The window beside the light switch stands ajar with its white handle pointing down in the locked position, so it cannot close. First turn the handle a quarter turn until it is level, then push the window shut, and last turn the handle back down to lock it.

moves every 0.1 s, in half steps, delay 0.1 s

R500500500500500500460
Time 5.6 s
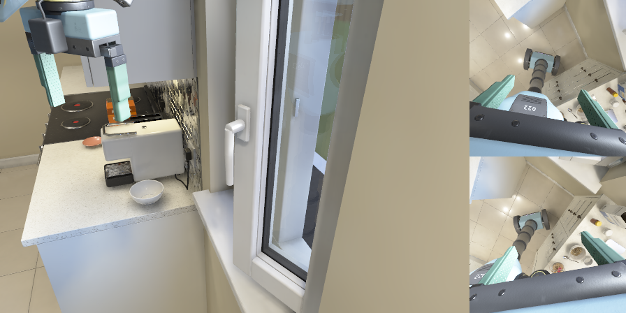C530 R449550363499600500591501458110e448518291 L384549397500600500590500457110e313515409

R507506503503502497460e510508497
R520516510512504492460e525522491
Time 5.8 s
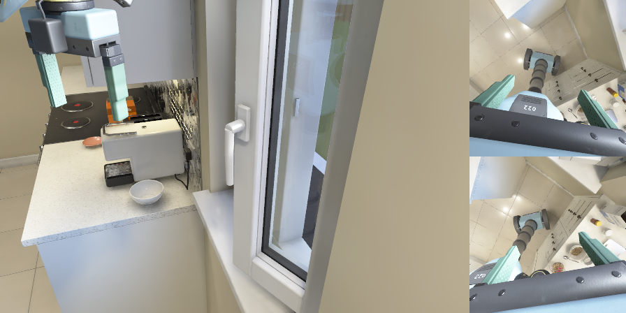C530 R449550363500600501590501457096e448518291 L384549397500600500590500457110e313515409

R533526515518508488461e531532482
R542534519524512484500
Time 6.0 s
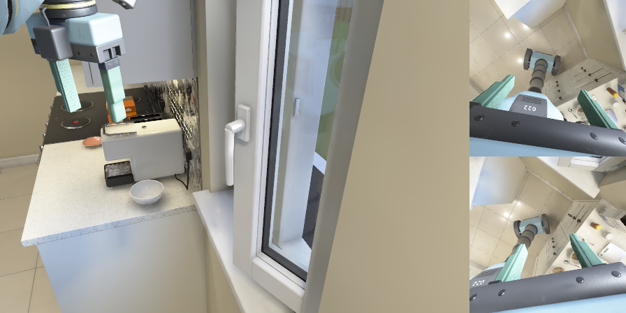C530 R452552364503600506590500456067e450520290 L384549397500600500590500457110e313515409

R548538521527514481500
R547536523527512481500
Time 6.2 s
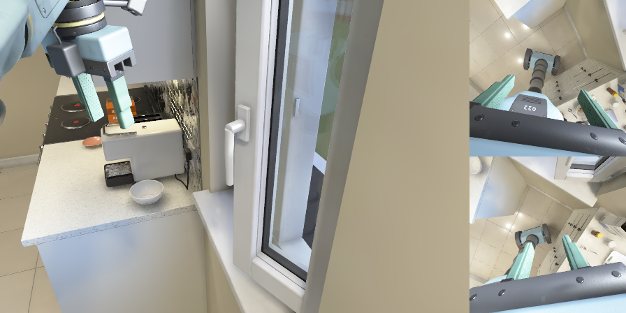C530 R457557366510598515587498451050e453523287 L385549397500600500590500457110e313515409

R548534521527512481500
R549536522527512481500
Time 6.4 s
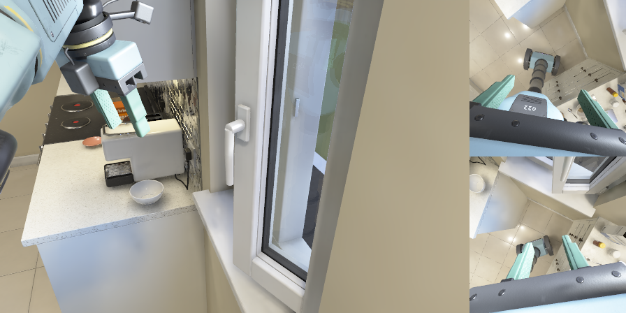C530 R461560369518595524585497447050e456527284 L384549397500600500590500457110e313515409

R549536522527512481500
R548534519527514481500
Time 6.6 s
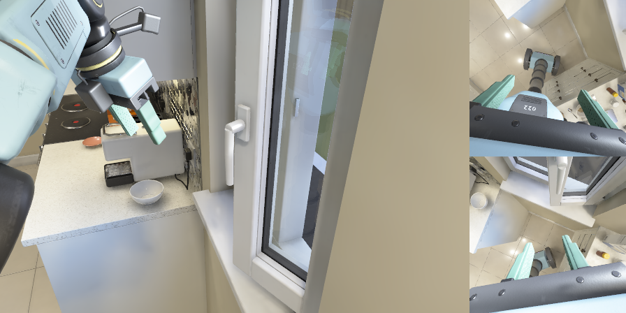C530 R466563370524592530583497444050e458531281 L384549397500600500590500457110e313515409

R548534519527514481500
R548534519525512480500
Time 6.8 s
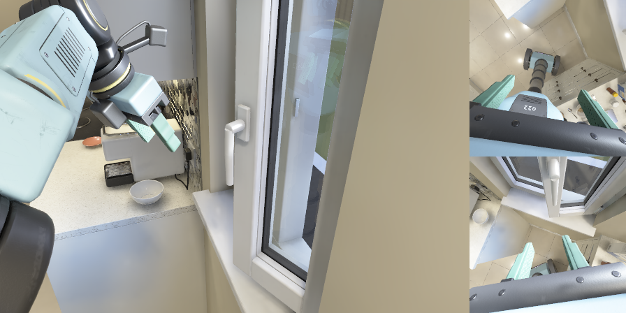C530 R472568373535585540579497438050e460536279 L385549397500600500590500457110e313515409

R548534521525512480500
R548532519527514481500
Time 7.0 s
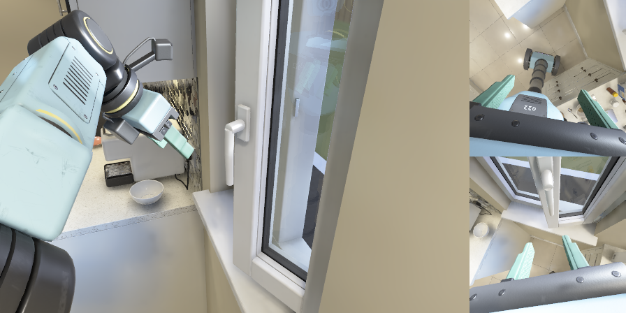C530 R477572375542578546576497435050e463541277 L384549397500600500590500457110e313515409

R543528517524512484500
R532520513519508486500
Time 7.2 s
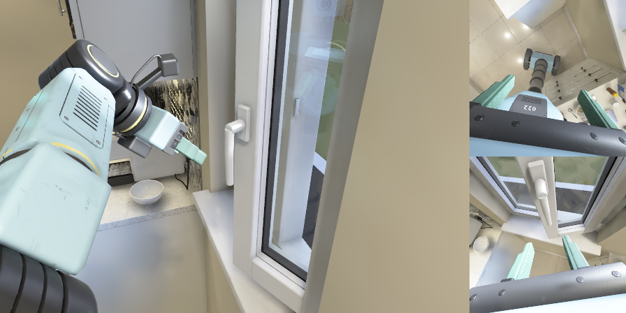C530 R481575377548572549573498431050e465546276 L384549397500600500590500457110e313515409

R519512507510504491500
hold
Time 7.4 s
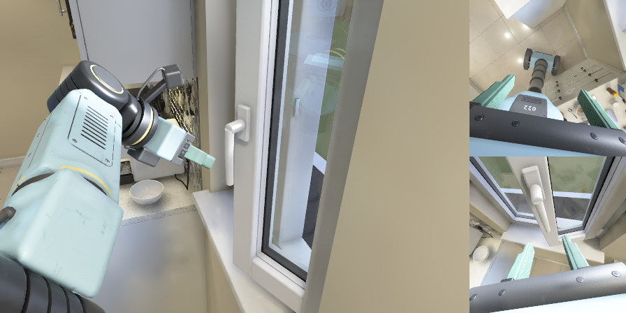C530 R485577379554565553570500429050e467549276 L385549397500600500590500457110e313515409

hold
R503504503
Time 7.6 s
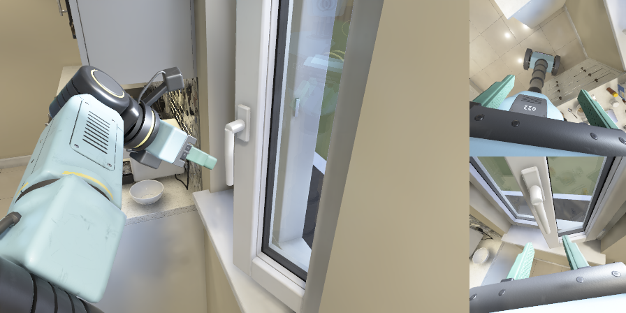C530 R485578379554564554570500429050e467550276 L384549397500600500590500457110e313515409

R520526521
R538548541
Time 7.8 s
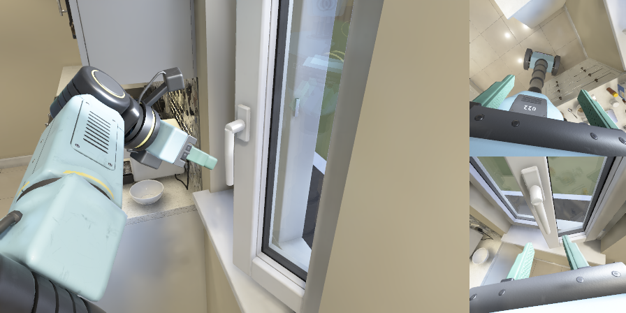C530 R486579380554564554570500429050e467550276 L384549397500600500590500457110e313515409

R549566556
R552570559
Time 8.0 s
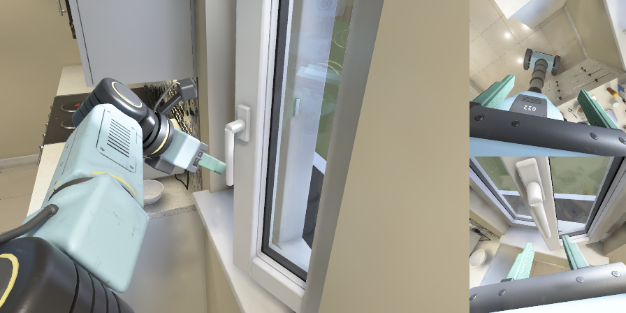C530 R491585384554565553570500429050e470551280 L384549397500600500590500457110e313515409

R541556549503500499500
R526536532503500499500
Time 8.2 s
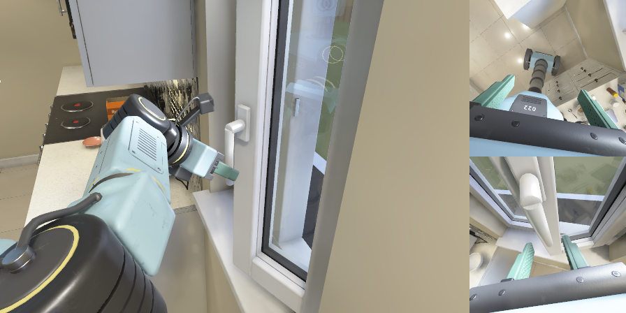C530 R496593391554565553570500428050e473552286 L385549397500600500590500457110e313515409

R511516515
hold
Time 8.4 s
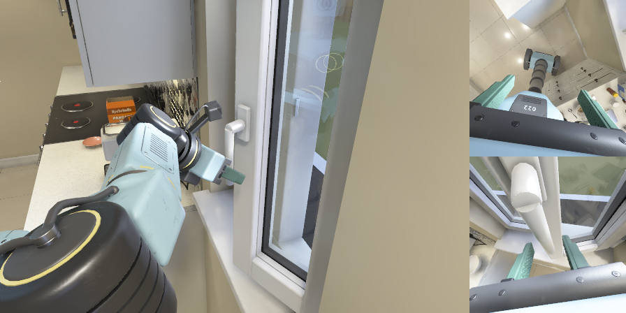C530 R499596393555564553570500428050e474552289 L385549397500600500590500457110e313515409

R500500500
R500500500500500500460
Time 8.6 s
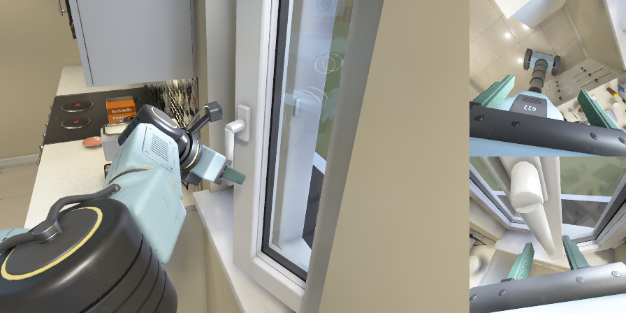C530 R499596394555564554570500428050e474552290 L384549397500600500590500457110e313515409

R500500500500500500460
R500500500500500500460
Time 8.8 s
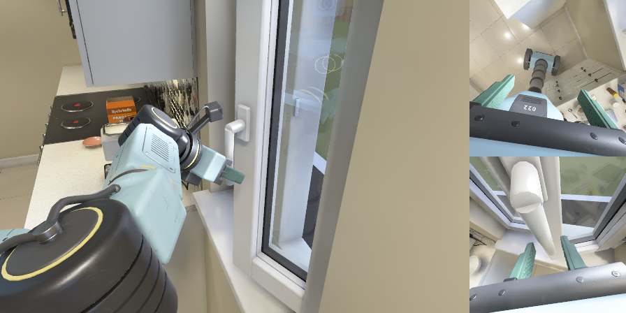C530 R499596394555564554570500429037e474552290 L385549397500600500590500457110e313515409

R500500500500500500470
hold
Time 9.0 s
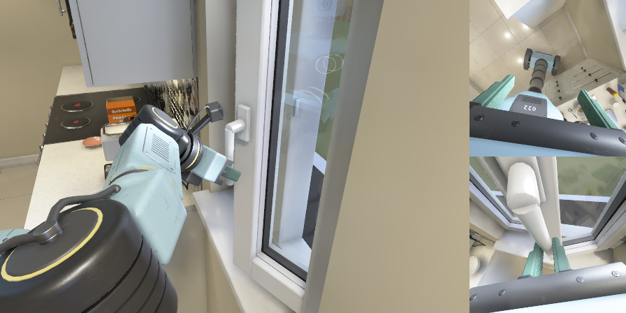C530 R499596393555564554570500428017e474552290 L385549397500600500590500457110e313515409

hold
R497500501498500499500
R501500496492500493500
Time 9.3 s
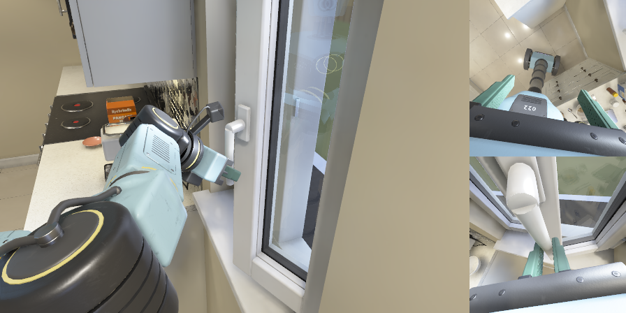C530 R499596393555564554570500428017e474552290 L385549397500600500590500457110e313515409

R509498488484500485500
R519496480475500475500
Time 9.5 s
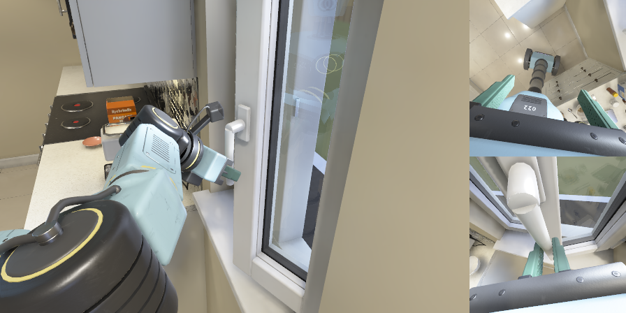C530 R499596393555564553570500428017e474552290 L385549397500600500590500457110e313515409

R526494472466500467500
R530490469462500466500
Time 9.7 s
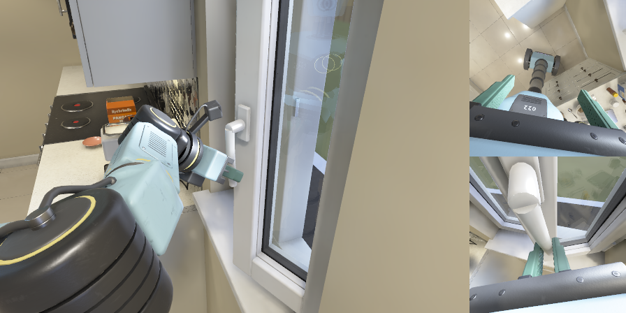C530 R501596391560563549570488429017e474550290 L384549397500600500590500457110e313515409

R530486469464502466500
R528482468464502466500
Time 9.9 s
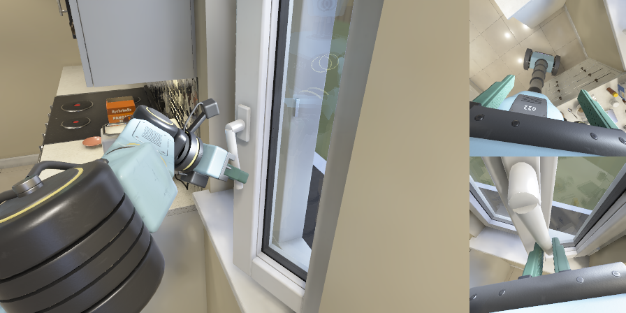C530 R504595389567562542568474431017e472545292 L384549397500600500590500457110e313515409

R527480470464502466500
R526476472464502466500
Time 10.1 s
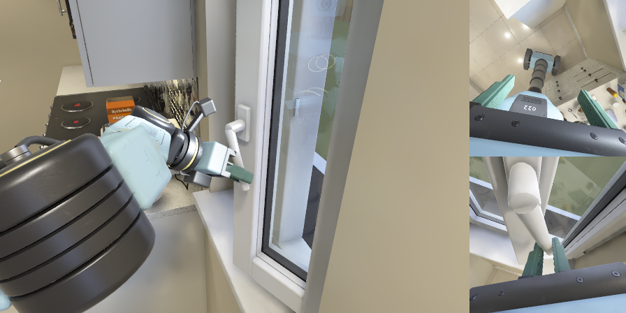C530 R506594386573558536564460435017e470541294 L384549397500600500590500457110e313515409

R526472472464502466500
R524470473464502466500
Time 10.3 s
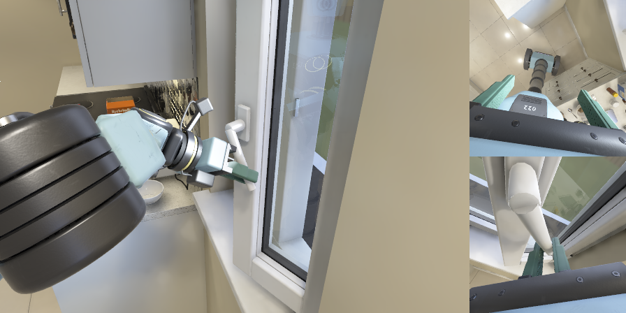C530 R509592384579554530559447440017e469537296 L384549397500600500590500457110e313515409

R523466475464502466500
R520464476464502466500
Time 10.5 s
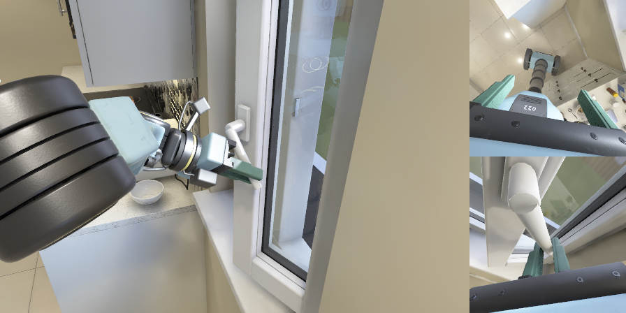C530 R511590382584548524553435446017e467533299 L385549397500600500590500457110e313515409

R520462478466502467500e479468530
R516460481466504467500e493486523
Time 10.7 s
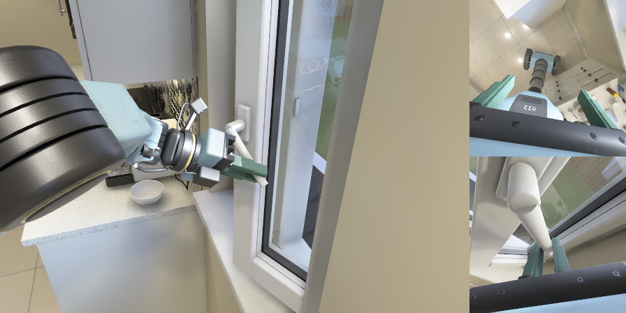C530 R513587380589542520546424454017e464530301 L385549397500600500590500457110e313515409

R514458482466504467500e496492520
R513456484466504467500e500496517
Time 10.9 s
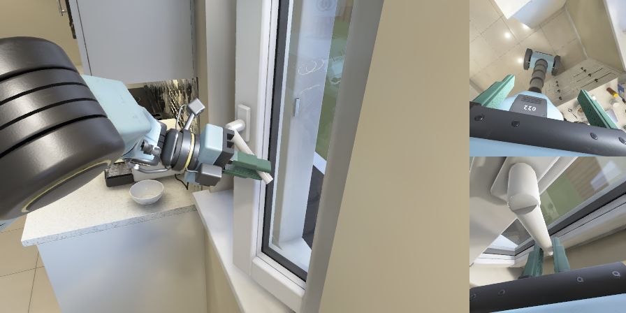C530 R514585378592536517540417460017e464529303 L385549397500600500590500457110e313515409

R510454485468504466500e496492520
R507452488468502466500e492486520
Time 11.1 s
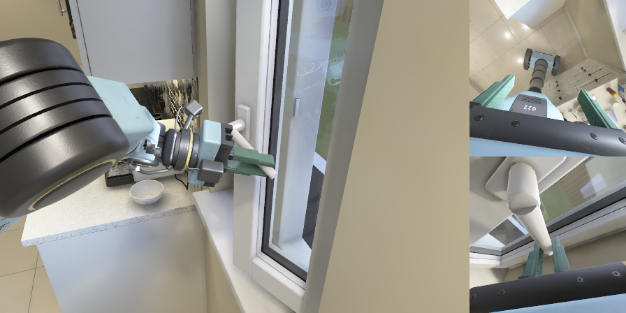C530 R516581377596526512529408472017e464529304 L385549397500600500590500457110e313515409

R506452490468502466500e495490517
R504446491468504466500e492488520
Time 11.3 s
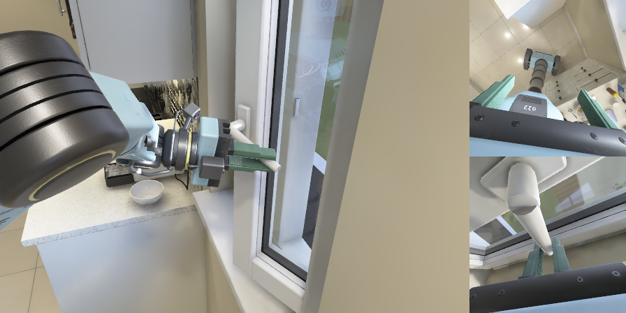C530 R517577376598517510519403483017e464528306 L385549397500600500590500457110e313515409

R500448494470504467500
R500452496475502471500
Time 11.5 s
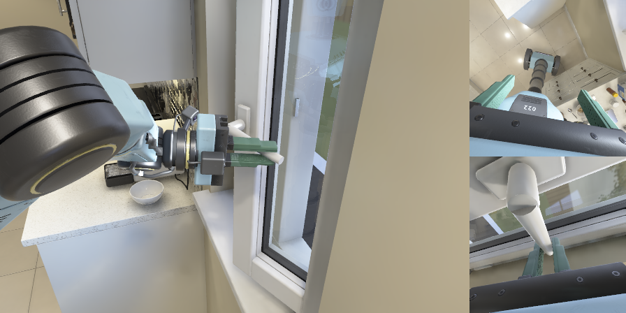C530 R517573375599508509508401494017e464528307 L385549397500600500590500457110e313515409

R500458500481506477500
R506470511491516486500
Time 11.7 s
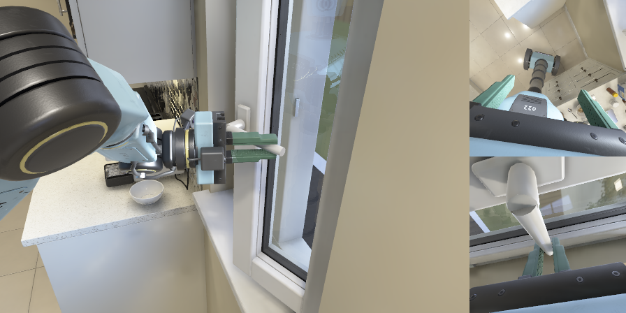C530 R517571375600501508501400502017e462525310 L385549397500600500590500457110e313515409

R516474526496530488500e511514575
R525476534500538489500e520530585
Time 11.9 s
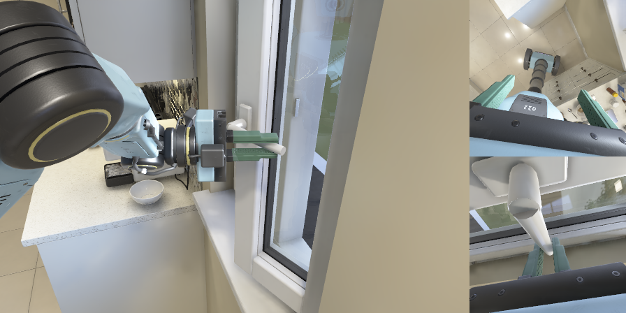C530 R518571376600502502501400503017e461525313 L385549397500600500590500457110e313515409

R532478539499538491500e509526592
R533476535499536491500
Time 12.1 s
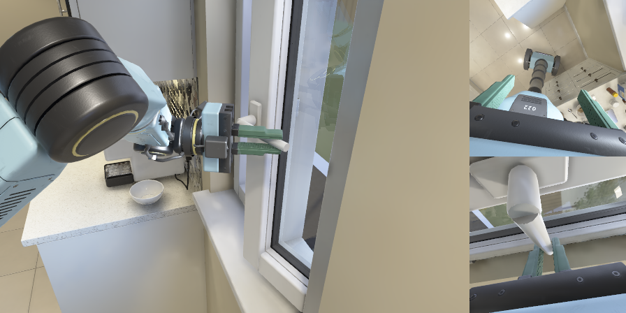C530 R520571379599502490502400503017e464528322 L385549397500600500590500457110e313515409

R531476530499532491500
R526476521499524491500
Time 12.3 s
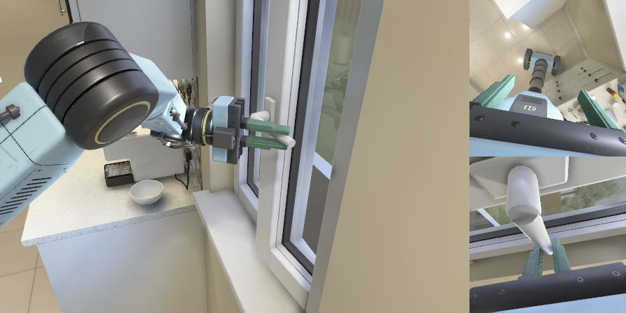C530 R525571383596502471503400502017e464531332 L385549397500600500590500457110e313515409

R518476514499516491500
R510476508
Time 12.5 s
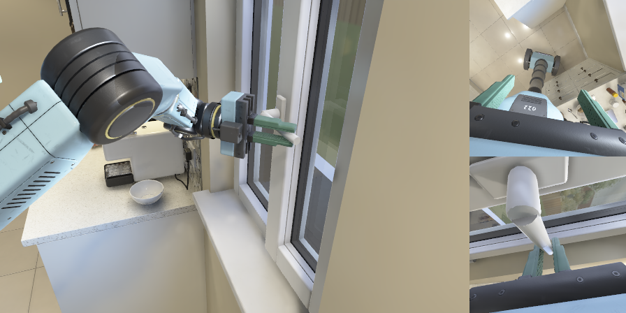C530 R527571385593502464503400502017e463533340 L385549397500600500590500457110e313515409

hold
R500476500499496491500
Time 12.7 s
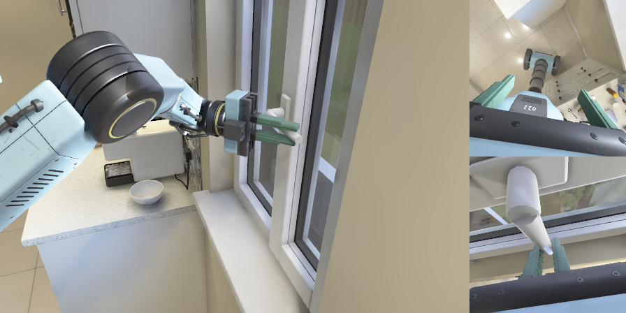C530 R528571386591502460503400502017e463535343 L385549397500600500590500457110e313515409

hold
R499478502501496492500
R499488502513498494500
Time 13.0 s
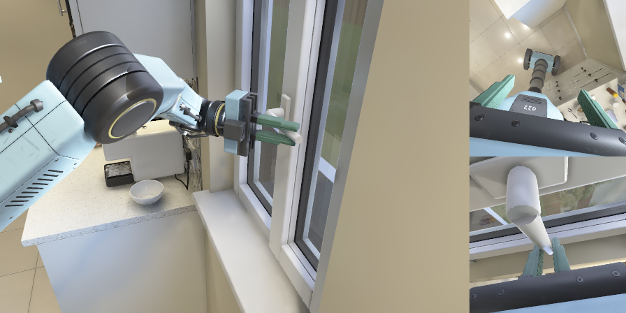C530 R528571386591502460503400502017e463535343 L385549397500600500590500457110e313515409

R500502504526500500500
R500518506538500507500
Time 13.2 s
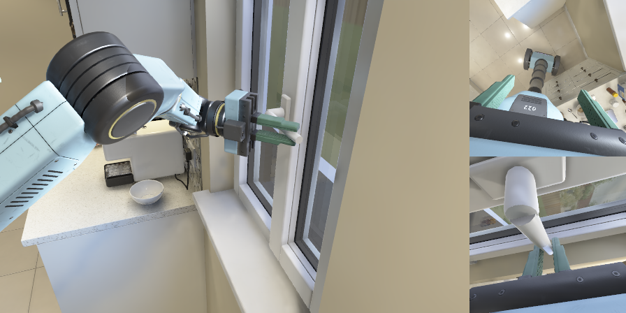C530 R528571386592502460502400500017e463535343 L385549397500600500590500457110e313515409

R498532510547500512500e523520481
R497542514550500516500e526522478
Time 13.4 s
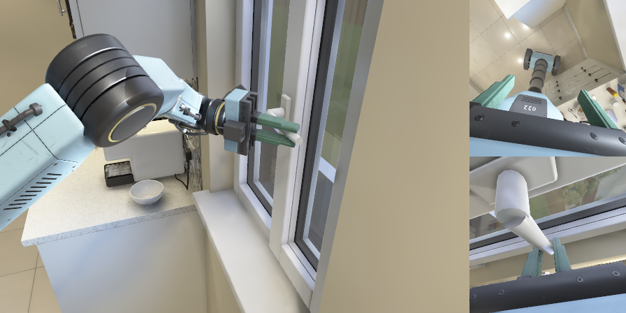C530 R528572386592508461503401488019e464535342 L384549397500600500590500457110e313515409

R495542517552500516500e521518480
R493542523550498516500e516514481
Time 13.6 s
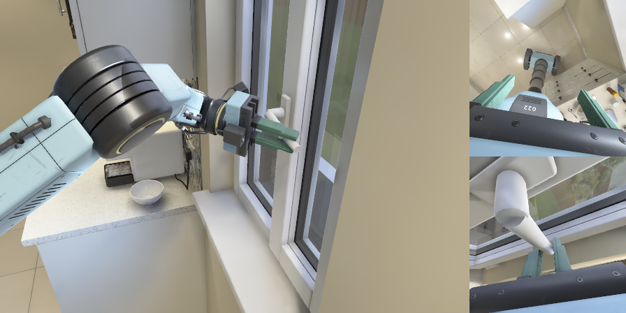C530 R528576386591518462508404473019e466538340 L385549396500600500590500457110e313515409

R491540527550498516500
R490538530549498517500
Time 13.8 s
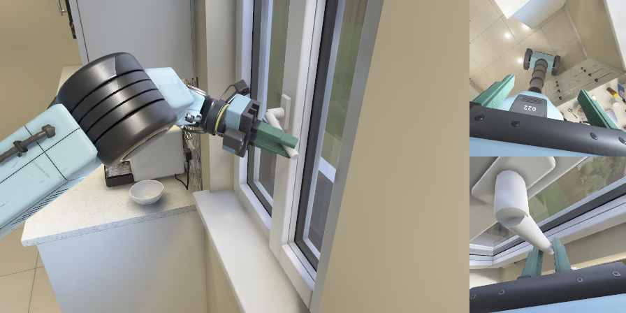C530 R528580387590526465511409460019e468539338 L384549396500600500590500457110e313515409

R489536534549498517500
R487534538550496516500
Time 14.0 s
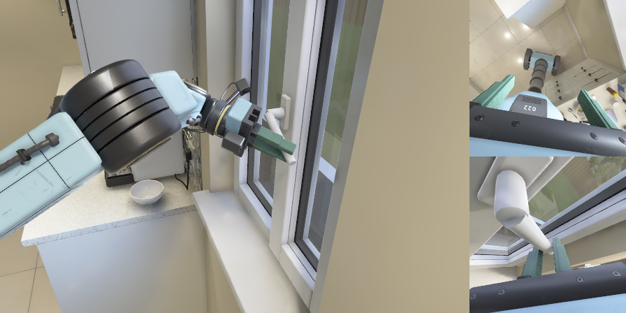C530 R527583389589535470515417447019e469540336 L385549396500600500590500457110e313515409

R486530542548496515500
R484528545548496515500
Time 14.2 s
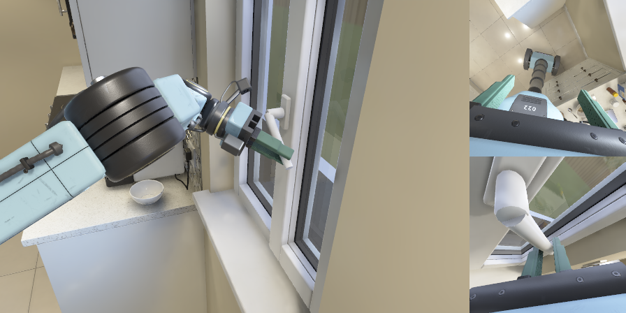C530 R527586391587543475518426435018e471541334 L385549396500600500590500457110e313515409

R485524548548494515500
R484520550548494515500
